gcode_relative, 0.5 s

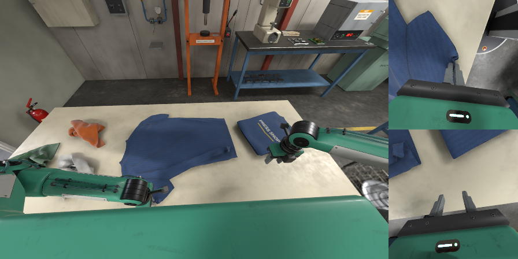R 366 -380 942, 0 0 -100, -1 -100 0, 45. L 247 190 814, 0 -1 -100, -100 0 0, 4. Base. Head -3 52. Camera 128 -5 1499, 62 -3 -78, -5 -100 0

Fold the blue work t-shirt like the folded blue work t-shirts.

T2 G91 G1 X3.5 Y-0.2 Z0.0 A0.0 B0.0 C0.0 S5.8
